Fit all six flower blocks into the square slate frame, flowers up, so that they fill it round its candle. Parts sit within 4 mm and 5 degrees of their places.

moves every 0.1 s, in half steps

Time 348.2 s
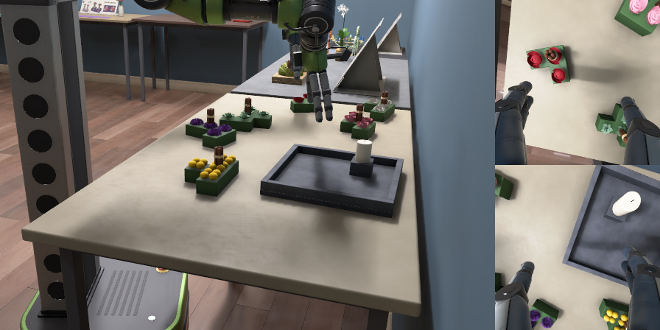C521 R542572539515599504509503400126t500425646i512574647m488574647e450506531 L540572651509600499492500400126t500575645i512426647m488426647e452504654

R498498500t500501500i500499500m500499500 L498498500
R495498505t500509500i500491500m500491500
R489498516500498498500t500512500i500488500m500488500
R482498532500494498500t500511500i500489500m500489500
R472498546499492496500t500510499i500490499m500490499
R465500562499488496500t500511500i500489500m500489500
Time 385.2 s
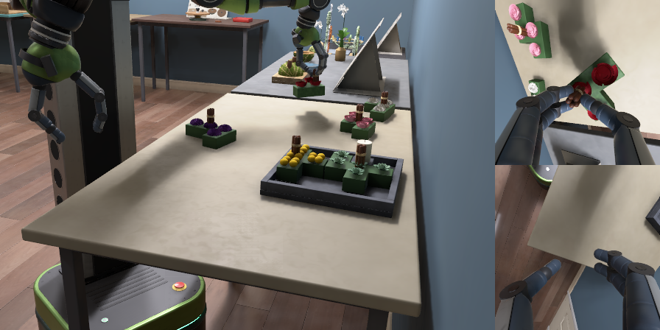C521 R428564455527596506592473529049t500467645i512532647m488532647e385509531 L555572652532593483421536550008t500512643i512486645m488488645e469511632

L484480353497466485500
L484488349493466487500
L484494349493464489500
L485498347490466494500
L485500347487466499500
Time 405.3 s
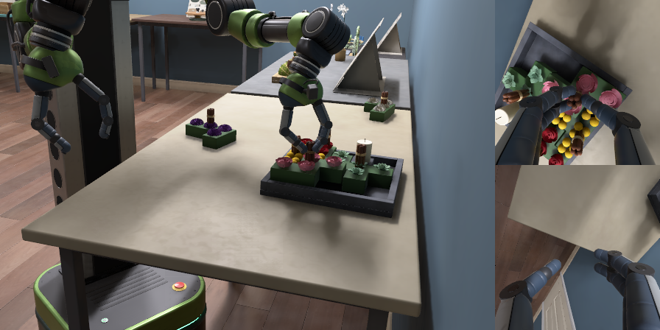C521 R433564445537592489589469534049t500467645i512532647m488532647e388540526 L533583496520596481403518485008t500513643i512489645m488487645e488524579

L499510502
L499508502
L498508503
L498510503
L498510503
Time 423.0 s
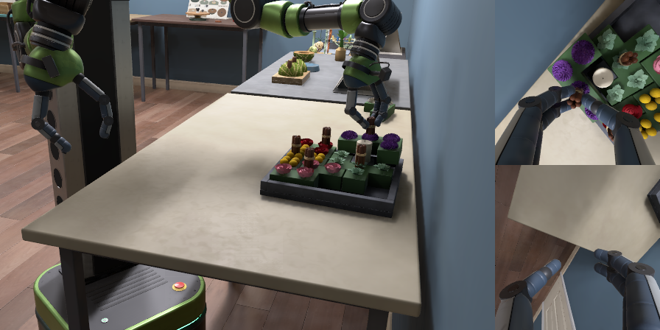C521 R433564445537592489589469534049t500467645i512532647m488532647e388540526 L571577526525597498411522460008t500513644i512488645m488488645e504520588

L493496505501500510500
L495496504501500507500
hold
hold
hold
L497498501
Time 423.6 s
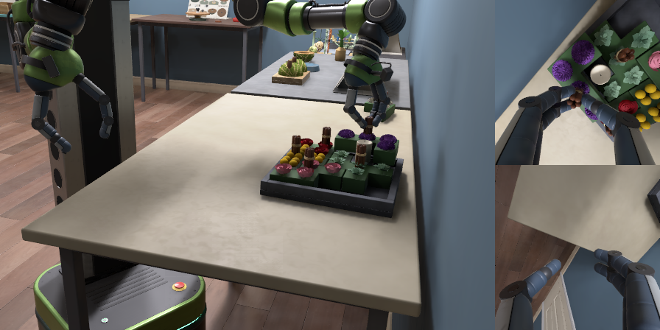C521 R433564445537592489589469534049t500467645i512532647m488532647e388540526 L570577527520598498410517460008t500513644i512488645m488488645e506519587

L496502500
L496504500
L497508501500498500500
L499508502
L498510503
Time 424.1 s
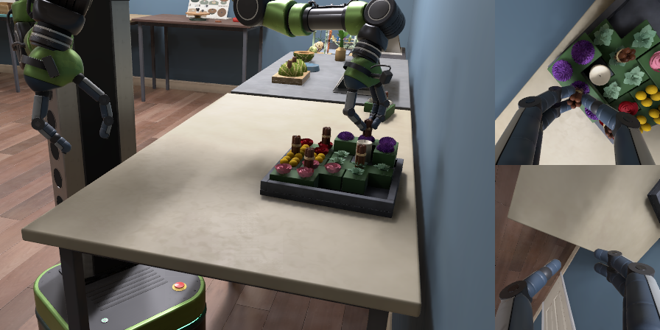C521 R433564445537592489589469534049t500467645i512532647m488532647e388540526 L570579526520598498410517459008t500513644i512488645m488488645e506519587

L498510503498500499500
L496510502
L497510501
L497510501
L497510501
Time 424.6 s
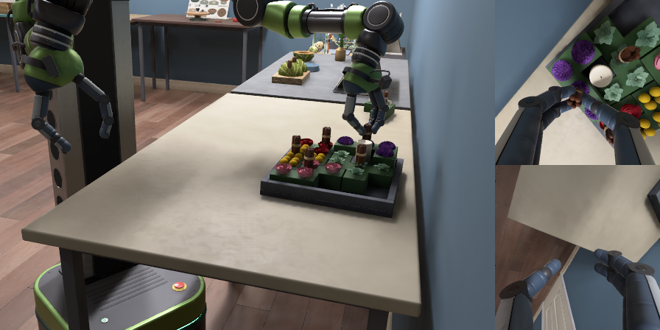C521 R433564445537592489589469534049t500467645i512532647m488532647e388540526 L570581526520598498410517459008t500513644i512488645m488488645e506519588

L497510501
L499508502
L499508502
L499508502
L499510502
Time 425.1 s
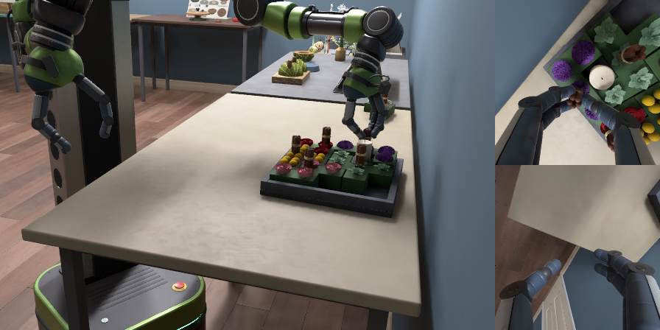C521 R433564445537592489589469534049t500467645i512532647m488532647e388540526 L570584526520598498410517459008t500513644i512488645m488488645e506519587

L499510502
L499510502
L497506501
L497502501
hold
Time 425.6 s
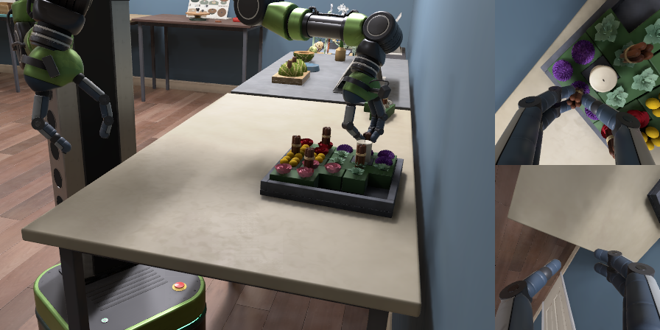C521 R433564445537592489589469534049t500467645i512532647m488532647e388540526 L570586526520598498410517459008t500513644i512488645m488488645e506518587

hold
L497502501t500487495i500511496m500511496
Lt500501500i500501500m500501500
L497498501t500502500i500499500m500499500
L499494502t500503500i500498500m500498500
L499482502t500503500i500497500m500497500
L499466502t500508501i500491500m500492500
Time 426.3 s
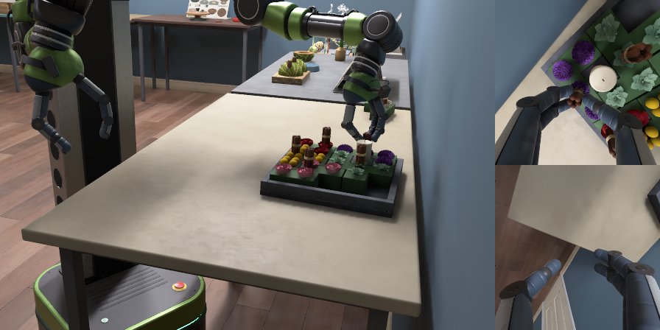C521 R434564445537592489589469534049t500467645i512532647m488532647e388540526 L570586526520598498410517459015t500517644i512485646m488484646e506518587

L496448502t500517501i500482500m500481500
L498438508500498500500t500515501m500484501
L507436536497488501500m500489501
L519442573496474500500i500496500
L526458613493460501500m500499500
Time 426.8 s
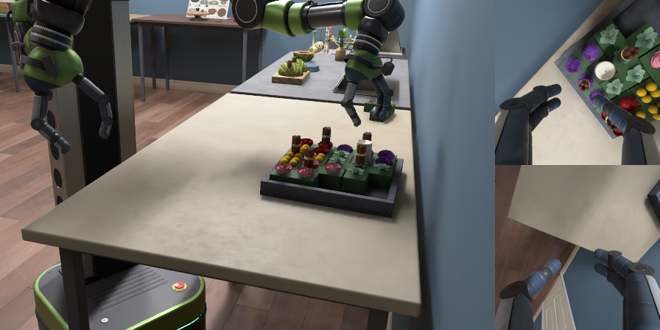C521 R433564445537592489589469534049t500467645i512532647m488532647e388540526 L571574531520598498413517453048t500533645i512468646m488468647e505522591

L525474638491452500500
L519488653489448499500
L515494656489448499500
L511496655490446497500
L511498655490446497500
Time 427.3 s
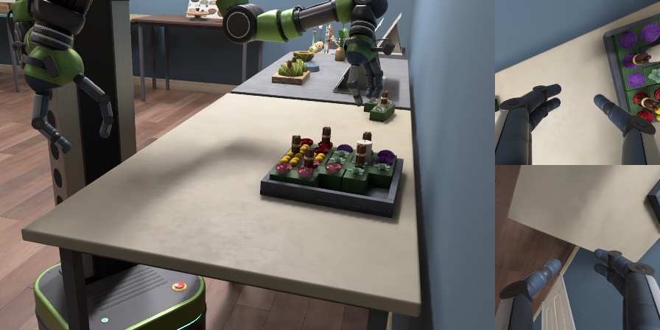C521 R433564445537592489589469534049t500467645i512532647m488532647e388540526 L576570563522597498437512423048t500533645i512468646m488467647e496533610

L515500653491444495500i500499501
L522500652492442493500
L536498647491440492500
L550498643492440491500
L566498639492440491500
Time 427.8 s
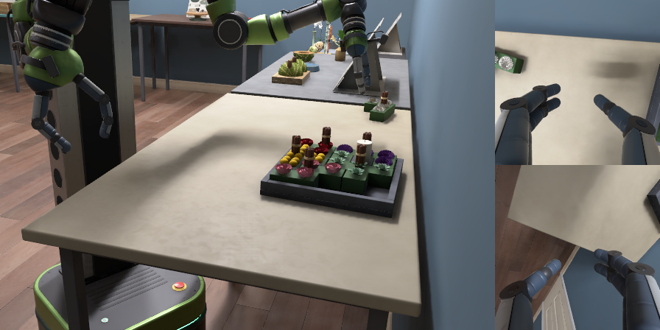C521 R433564445537592489589469534049t500467645i512532647m488532647e388540526 L582570596527596501477507403049t500533645i512467647m488467647e488539623

L574500634494442490500
L583500630496444491500
L585500626497446489500
L587502627498448487500
L582506627498450487500
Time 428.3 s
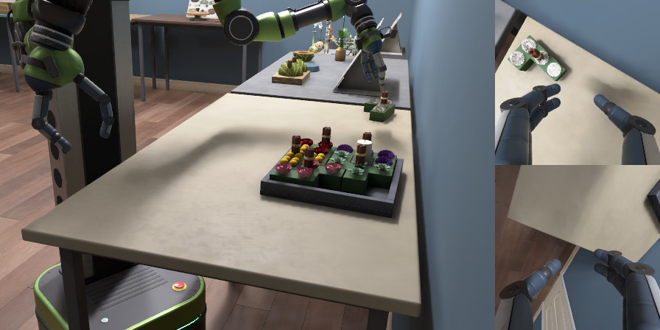C521 R434564445537592489589469534049t500467645i512532647m488532647e388540526 L600571625531595510520503402049t500533645i512467647m488467647e495536631

L573510619500454488500
L562514611500458491500
L546520590500464491500
L531526571499472493500
L518526545501482494500
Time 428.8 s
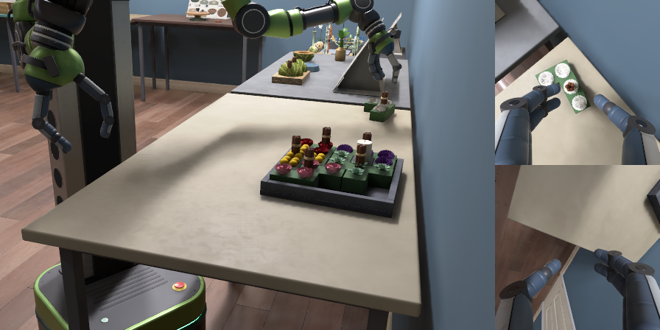C521 R434564445537592489589469534049t500467645i512532647m488532647e388540526 L612575648533593518549500413049t500533645i512467647m488467647e501532637

L509524526502490497500
L501516510
hold
hold
hold
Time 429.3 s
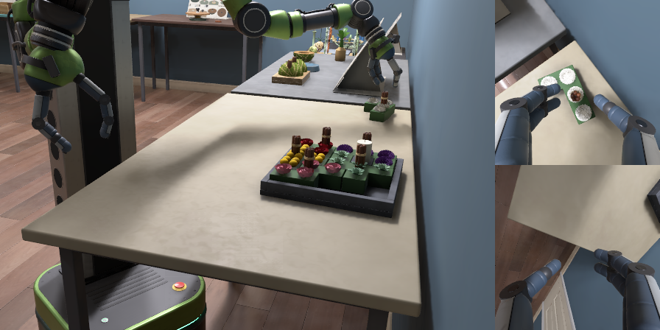C521 R434564445537592489589469534049t500467645i512532647m488532647e388540526 L614578652533592520552500415049t500533645i512467647m488467647e502532638

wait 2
R508500507495506497500
R520500514491514492500
R539500524486524488500
R553500532483532481500
R569500541483538472500
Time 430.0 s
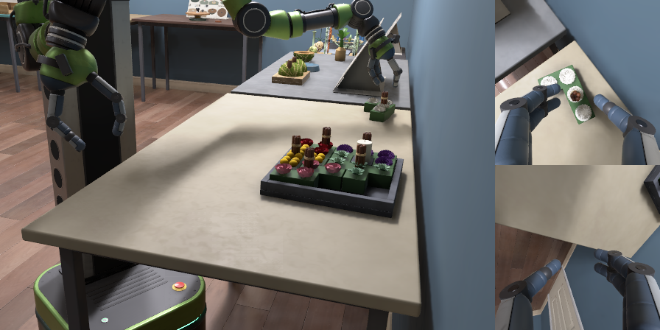C521 R440564448540589478590465525049t500467645i512532647m488532647e387541531 L614578652533592521552500415049t500533645i512467647m488467647e502532638

R581502548486544464500
R590502553494548458500
R596502554503548454500
R597500552513546452500
R599500552523544455500
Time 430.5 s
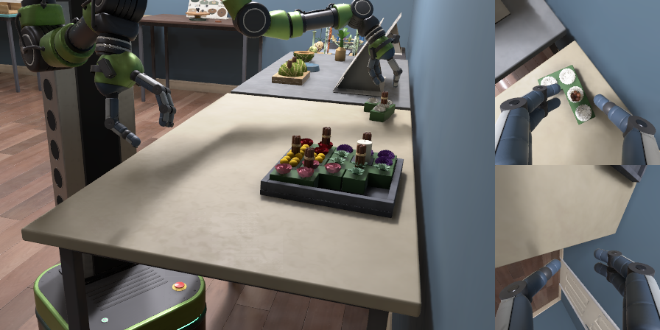C521 R460564459553574458580440496049t500466645i512532647m488532647e387543538 L614578652533592521552500415049t500533645i512467647m488467647e502532637

R599500552533544459500
R599500552541542464500
R599498552545540466500
R599498552545538468500
R599498552548538472500
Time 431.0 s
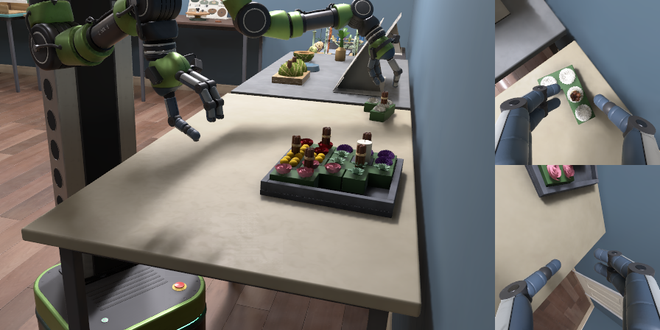C521 R483564471559570460553429455049t500466645i512532647m488532647e394541536 L614578652533592521552500415049t500533645i512467647m488467647e502532637

R600496550550540477500
R600496550553540484500
R599496549552542490500
R599498549552544497500
R597500548550544505500
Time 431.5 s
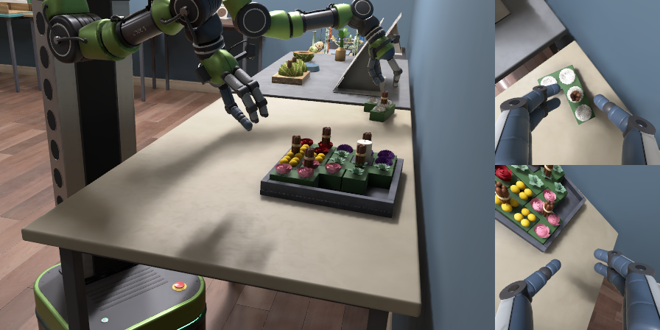C521 R505564482555577469526449418049t500466645i512532647m488532647e408535530 L614578652533592521552500415049t500533645i512467647m488467647e501532637

R596504545546546512500
R594508544540548518500
R590514544533548519500
R584520543526546515500
R567530536517538507500
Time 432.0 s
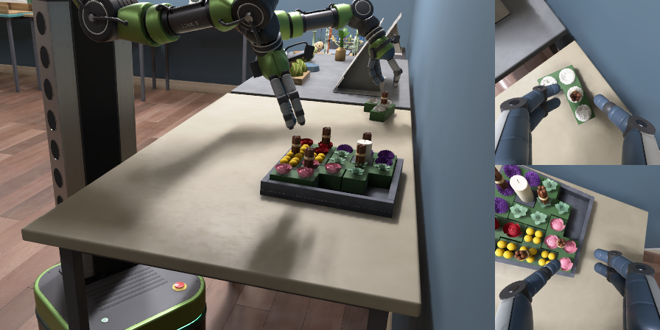C521 R525568493535591477497476403049t500466645i512532647m488532647e427522526 L614578652533592521552500415049t500533645i512467647m488467647e501532637

R551536527508530502500 L497496501
R530536517503520499500
R514530508
R503518502
hold
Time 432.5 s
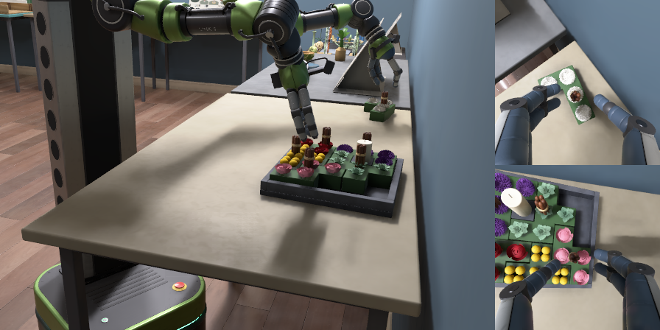C521 R533575497530592476483480404049t500466645i512532647m488532647e433517527 L614578652533592520552500415049t500533645i512467647m488467647e501532637

hold
R497498501501500498500
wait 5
R496498500
hold
hold
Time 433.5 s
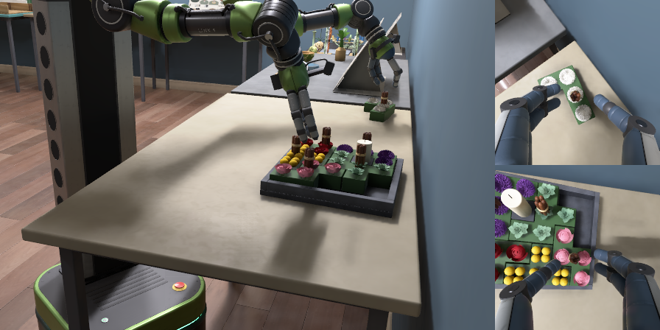C521 R533575497530592476483481403049t500466645i512532647m488532647e433518527 L614578652533592520552500415049t500533645i512467647m488467647e501532637

R496510500t500508500i500492500m500491500
R495524502t500512500i500488500m500488500
R495540502t500512500i500488500m500488500
R495548502t500512500i500488500m500487500
R496544500t500512500i500488500m500488500
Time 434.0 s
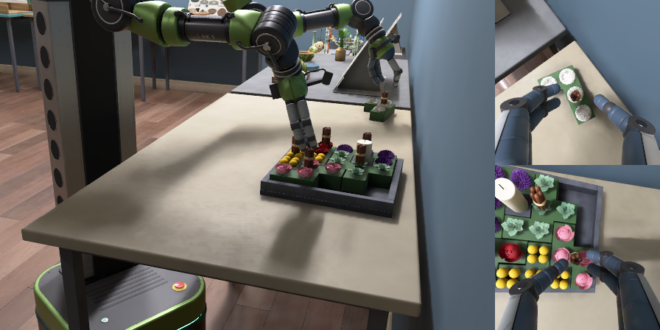C521 R532581497530592476483481403024t500479645i512520647m488520647e433518527 L614578652533592520552500415049t500533645i512467647m488467647e501532637

R496536500t500504499i500497499m500496499
R496520500t500513495i500490496m500490496
Rt500522488i500481491m500484492
Rt500528484i500475489m500480490
Rt500525485i500474488
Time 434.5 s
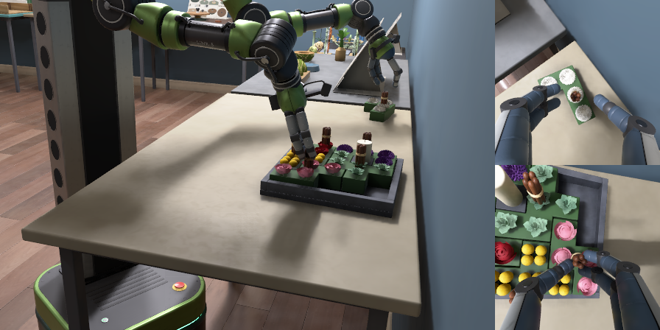C521 R532586497531592476483481403007t500487643i512517646m488507643e433517527 L614578652533592520552500415049t500533645i512467647m488467647e501532638

Rt500525486i500473488m500485493
R496498500
R496492500t500524487
R497482501
R497466501
R497452501
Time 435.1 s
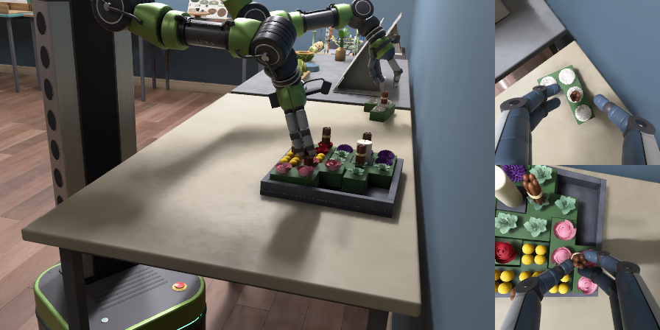C521 R532584497530592476482480404007t500488643i512517646m488507644e433518527 L614578652533592521552500415049t500533645i512467647m488467647e501532637

R497448501
R497452501
R499466502
hold
R497492501i500472487m500487493
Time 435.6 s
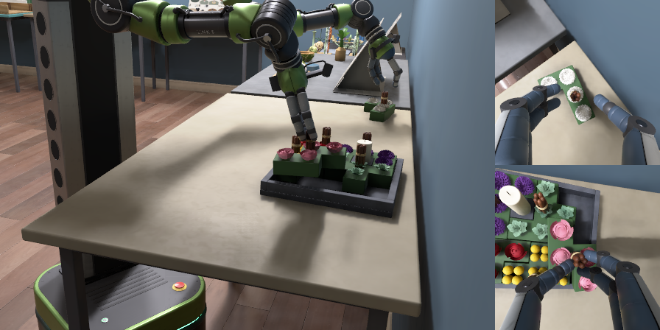C521 R532576497530592476483480403006t500488643i512517647m488505643e432518527 L614578652533592520552500415049t500533645i512467647m488467647e501532638

hold
hold
R499498502497508505500
R502500501494514510500
R505500503491516511500
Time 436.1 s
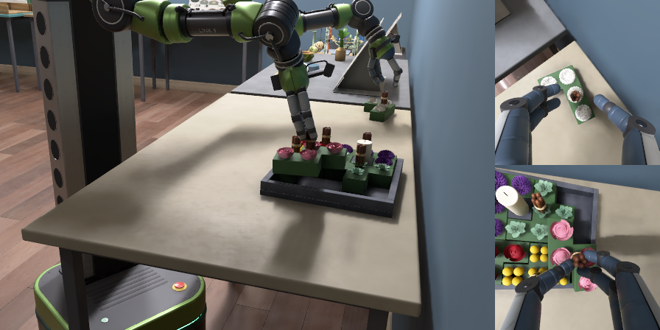C521 R532576497527593474480479404006t500488643i512517647m488505643e433517528 L614578652533592521552500415049t500533645i512467647m488467647e501532638

R503502502491514511500
R499500502494510506500
Rt500523488i500472486
hold
hold
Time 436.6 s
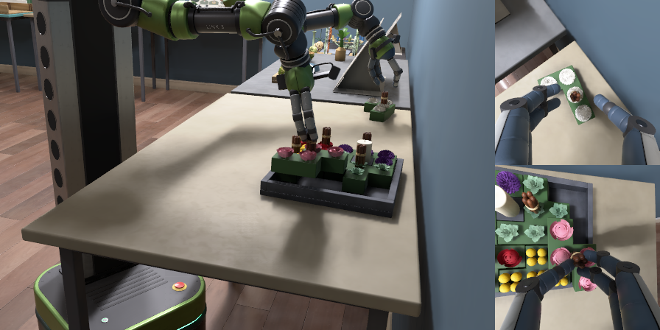C521 R533577497520593468474474407006t500488643i512517647m488505643e436516529 L614578652533592520552500415049t500533645i512467647m488467647e501532637

R497496501
hold
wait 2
R497500501502500501500
R496504502501502503500
R496506502
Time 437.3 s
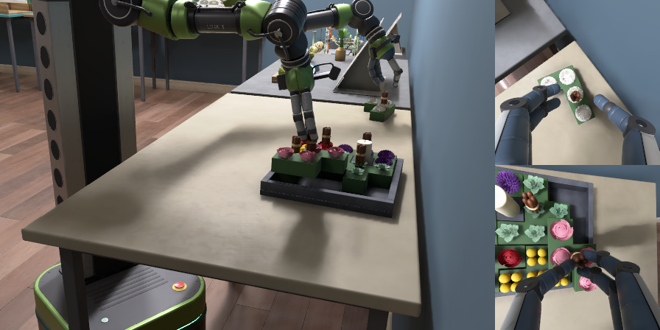C521 R533577497520593469474474407006t500488643i512517646m488505643e436515529 L614578652533592520552500415049t500533645i512467647m488467647e501532638

R496508502
R497508501
R497510501t500522489i500471486
R497510501
R497510501
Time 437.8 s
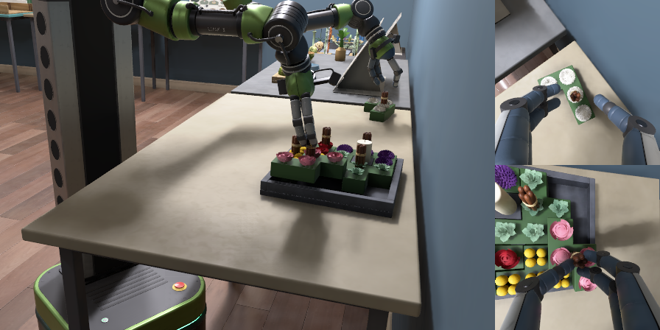C521 R533580497519593469474474407006t500488643i512517646m488505643e437514529 L614578652533592520552500415049t500533645i512467647m488467647e501532638

R497508501
R495510502
R496508500
R496510500
R497508501
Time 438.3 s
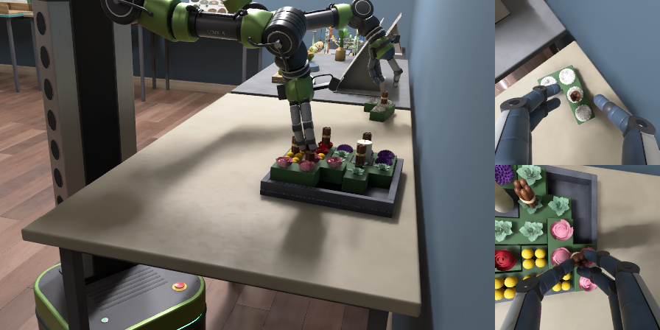C521 R533583497519593469474474407006t500488643i512517646m488505643e437514529 L614578652533592520552500415049t500533645i512467647m488467647e501532638

R497510501
R497510501
R497510501
R495510502
R495508502i500471485
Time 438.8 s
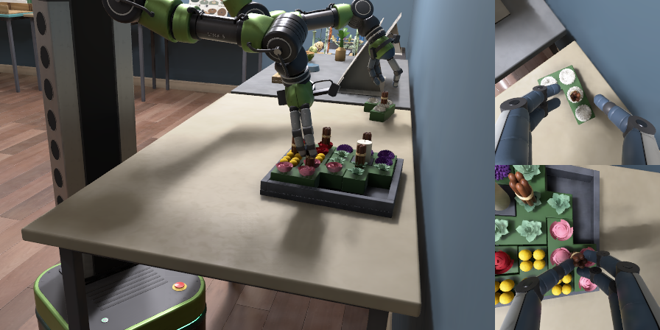C521 R533585497519593469474474407006t500488643i512517646m488505643e438513528 L614578652533592520552500415049t500533645i512467647m488467647e501532638

hold
hold
Rt500520490i500469484
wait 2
R497502501t500511496i500483494m500498499
Rt500501500i500499500m500501500
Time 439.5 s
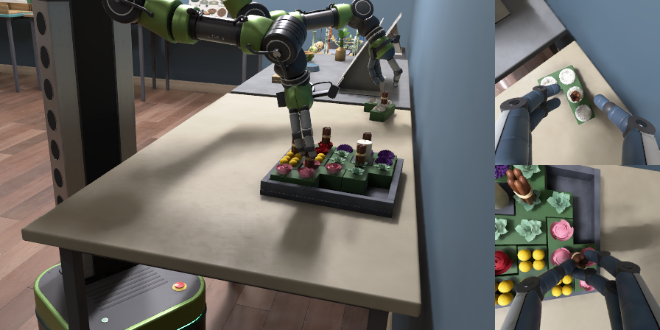C521 R533586497519593469474474407001t500489643i512518647m488497639e438513528 L614578652533592520552500415049t500533645i512467647m488467647e501532638

R497498501t500498500i500501500m500502500
R496494500t500497500i500502500m500503500
R496480500t500496500i500502499m500504500
R496466500t500491501i500507500m500515504
R497448501t500481501i500515499m500527506
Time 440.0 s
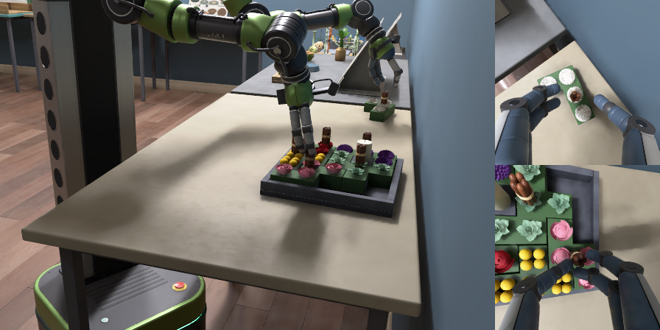C521 R533584497519593469474474407012t500483644i512522647m488502640e437514529 L614578652533592521552500415049t500533645i512467647m488467647e501532637

R494434503t500484502i500512500m500527506
R474420510501502498500t500489501i500507500m500521504
R444416521503506499500t500495501m500512502
R407430535503510499500
R378448546503514499500
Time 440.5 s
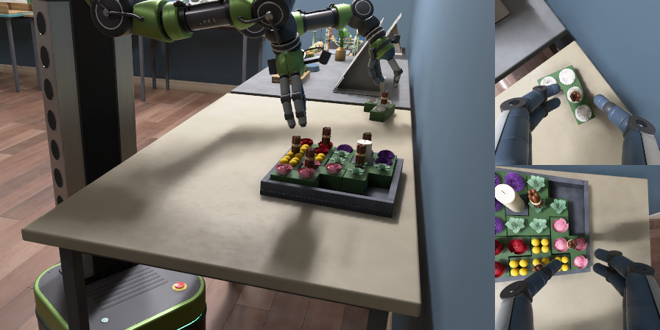C521 R525568500519593469471475408048t500467646i512533647m488531646e429523532 L614578652533592520552500415049t500533645i512467647m488467647e501532638

R358470553504516498500
R351482556504516498500m500501500
R350492558504516498500
R350496558503518499500
R351500556504518498500
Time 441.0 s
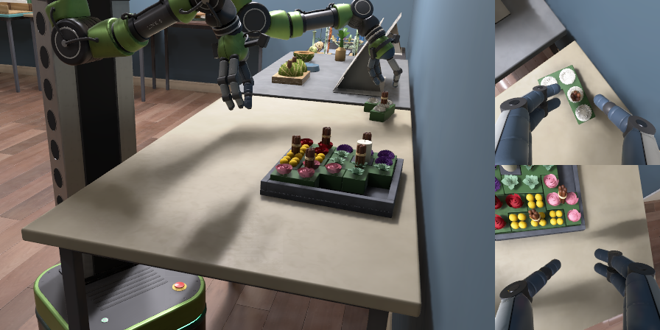C521 R494564512518593469460478411049t500466646i512533647m488532646e402540542 L614578652533592520552500415049t500533645i512467647m488467647e502532638

R351500556504518498500
R353502557504516498500
R357500555503516499500
R371500549503514499500
R389500543503514499500
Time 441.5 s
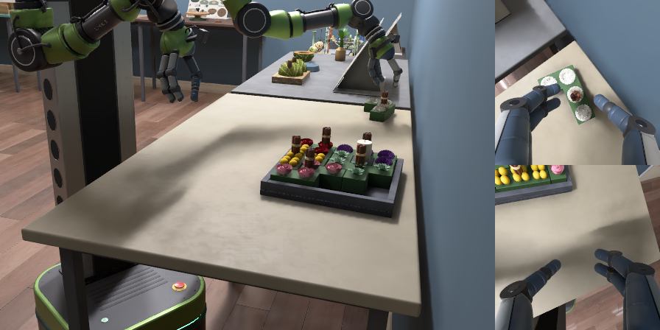C521 R463563523516594469449481416049t500466646i512533647m488532646e372545553 L614578652533592520552500415049t500533645i512467647m488467647e502532637

R411502535503510499500
R432502526503508499500
R460500514
hold
R493498501
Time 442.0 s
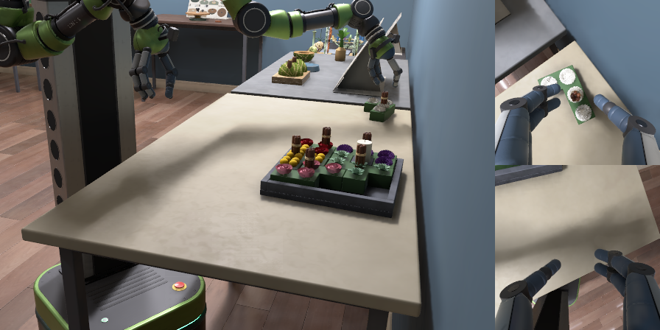C521 R450564528515594470444483419049t500466646i512533647m488532646e358544559 L614578652533592520552500415049t500533645i512467647m488467647e502531637

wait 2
R497500501
hold
R497502501
R497502501
hold
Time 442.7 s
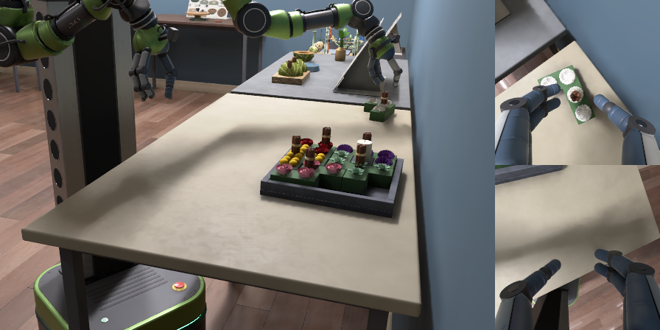C521 R450564528515594470444483419049t500466646i512533647m488532646e358544559 L614578652533592520552500415049t500533645i512467647m488467647e502531637

hold
hold
L497510498t500492500i500509500m500509500
L495524497t500488500i500512500m500512500
L495540497t500488500i500513500m500512500
L495546497t500488500i500513500m500512500
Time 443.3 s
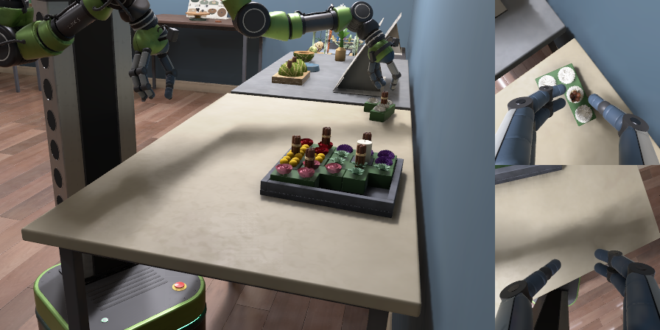C521 R450564528515594470444483419049t500466646i512533647m488532646e358544559 L614582651533592520552500415029t500523645i512477647m488477647e501532637

L497544498t500488500i500513500m500512500
L497534498t500493498i500506498m500506498
L496520500t500484492i500514494m500514494
Lt500475485i500520489m500520490
Lt500474485i500522490m500521491
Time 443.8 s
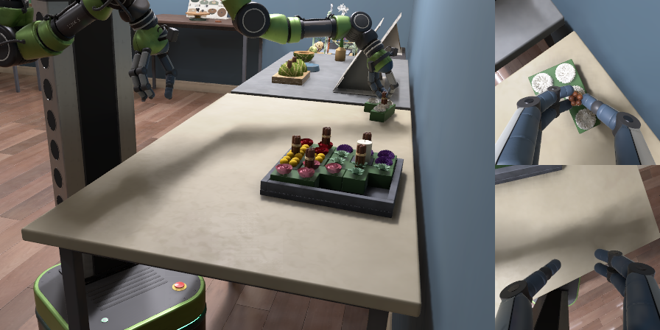C521 R450564528515594470444483419049t500466646i512533647m488532646e358544559 L614588651533592521552500415010t500513643i512486646m488486645e501532637

Lm500521491
hold
L497502501
L497494501
L497486501
L498468499
